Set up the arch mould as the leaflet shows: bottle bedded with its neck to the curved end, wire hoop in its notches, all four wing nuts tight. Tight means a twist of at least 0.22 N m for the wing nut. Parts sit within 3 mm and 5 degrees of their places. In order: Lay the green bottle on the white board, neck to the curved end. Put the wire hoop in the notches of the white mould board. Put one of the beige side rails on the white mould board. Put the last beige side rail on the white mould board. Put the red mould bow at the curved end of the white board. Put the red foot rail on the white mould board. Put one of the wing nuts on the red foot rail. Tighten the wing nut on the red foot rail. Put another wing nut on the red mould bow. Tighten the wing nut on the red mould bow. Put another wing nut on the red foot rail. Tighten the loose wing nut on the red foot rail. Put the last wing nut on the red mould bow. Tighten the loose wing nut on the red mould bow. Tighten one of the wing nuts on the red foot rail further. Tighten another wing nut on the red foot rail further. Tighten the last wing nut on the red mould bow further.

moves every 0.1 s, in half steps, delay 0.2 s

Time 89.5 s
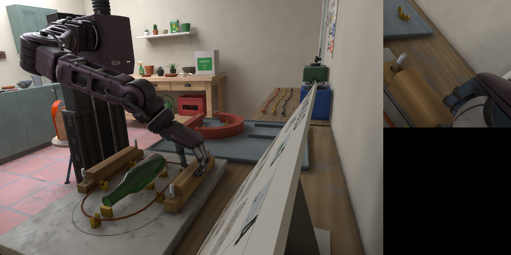C517 R496562381505600500598495482022t515525607i519561608m502558609r489554604l477570592e412495404

hold
R501500503t496506498i500493499m501494498r501494498
R504500502t499501500i500499500m500499500r500499500
Rt500499500i500502500m500502500r500502500l500502500
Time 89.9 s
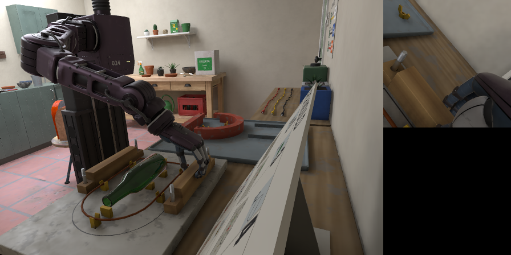C517 R496563381505600499598495482022t515524607i519561608m502558609r489554604l477570592e413495404

R501498503t500498500i500505500m500505500r500505500l500503500
R499490502t500495498i499506498m500507498l500505500
R500478504t499485496i499511497m501514497r501513499l500513496
R505460518t499487497i499507497m501509497r501511499e492472492
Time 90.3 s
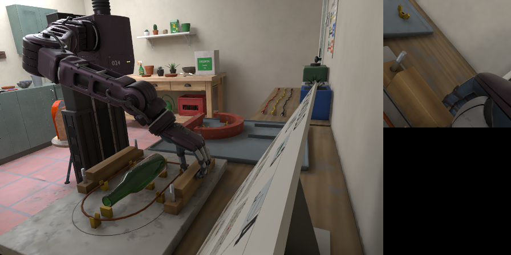C517 R497563381505600500598495482029t515521607i519564608m502560609r489557604l477572592e413496405

R513450534t498493499i500502499m501504498r500508498l500508496e497462492
R527450562i500498500r500503499l500501499
R539458590t499502500i500497500m500498499l500497501
R549470616501500503500l500496502
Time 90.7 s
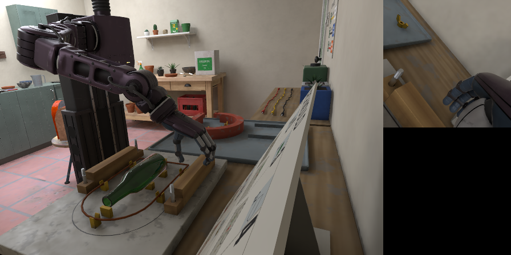C517 R498555384505600499598495482049t513509604i518571605m503570606r490568602l477583588e412491404

R556480630l500495502
R560488636i500499500l499496501e563494517
R561494639l500493501
R560496636501500503500
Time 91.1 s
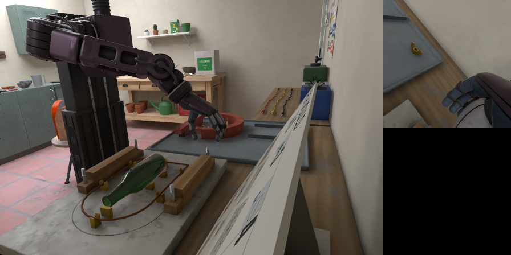C517 R507550406504600499598496482045t513511604i518568605m503568605r490568602l477577591e418487404

R560498636l500496500
R559500638
R559502638e592514559
R561502639499500502500e591508567
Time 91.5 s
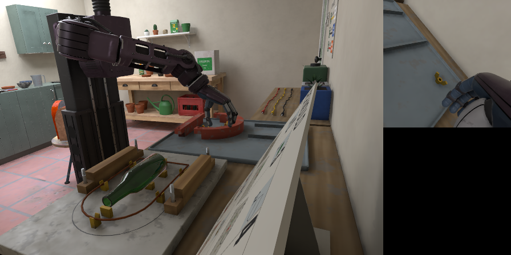C517 R519550432502600500598498482044t513511604i518568605m503568605r490568602l477570592e432488410

R559504638e592510578
R560508636e584514586
R558512635500500500500e581518598
R556520630e574524605
